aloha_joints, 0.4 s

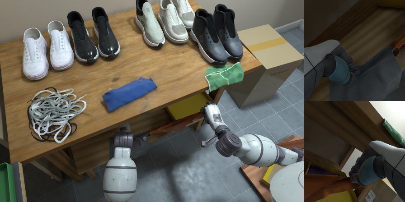R joints 64 35 -45 135 -33 -89 64, 725 -157 570, 61 -19 -77, 73 -24 64, 0, tips 19 49 154, 30 60 154, 5 62 155. L joints 68 34 -25 100 31 -73 17, 832 247 380, -6 0 -100, -98 18 6, 0, tips 19 -51 153, 31 -60 154, 7 -61 153. Torso joints 90. Base. Camera 342 345 1495, 50 -25 -83, -43 -90 1
[1.195, 0.589, -0.436, 1.744, 0.541, -1.266, 0.300, 0.00, 0.019, -0.051, 0.153, 0.031, -0.060, 0.154, 0.007, -0.061, 0.153, 1.111, 0.618, -0.789, 2.353, -0.576, -1.552, 1.124, 0.00, 0.019, 0.049, 0.154, 0.030, 0.060, 0.154, 0.005, 0.062, 0.155, 0.090, 0.000, 0.000, 0.000]

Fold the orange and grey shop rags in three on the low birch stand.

[1.192, 0.589, -0.439, 1.738, 0.535, -1.262, 0.298, 0.00, 0.024, -0.072, 0.145, 0.029, -0.046, 0.148, 0.006, -0.056, 0.151, 1.112, 0.620, -0.788, 2.354, -0.576, -1.553, 1.121, 0.00, 0.023, 0.069, 0.148, 0.029, 0.050, 0.150, 0.006, 0.056, 0.152, 0.090, 0.000, 0.000, 0.000]
